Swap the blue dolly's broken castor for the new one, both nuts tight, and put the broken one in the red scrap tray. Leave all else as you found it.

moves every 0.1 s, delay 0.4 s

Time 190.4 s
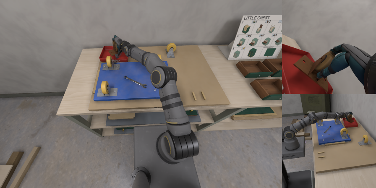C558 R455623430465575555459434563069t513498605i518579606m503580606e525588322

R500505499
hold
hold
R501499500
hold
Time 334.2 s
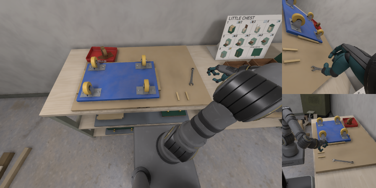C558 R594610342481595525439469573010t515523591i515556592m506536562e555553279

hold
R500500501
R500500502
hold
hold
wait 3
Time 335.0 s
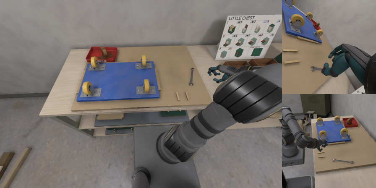C558 R594610342480595525440468573010t515523591i515556592m506536562e555552278

hold
hold
hold
hold
hold
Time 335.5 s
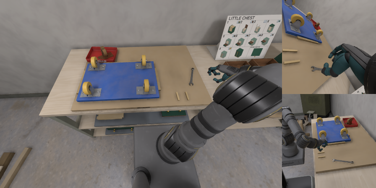C558 R594610342480595525440468573010t515523591i515556592m506536562e555552278

hold
hold
hold
hold
hold
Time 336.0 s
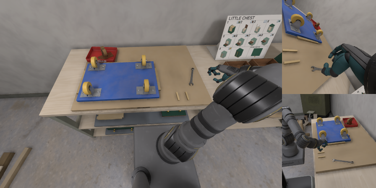C558 R594610342480595525440468573010t515523591i515556592m506536562e555552278

done
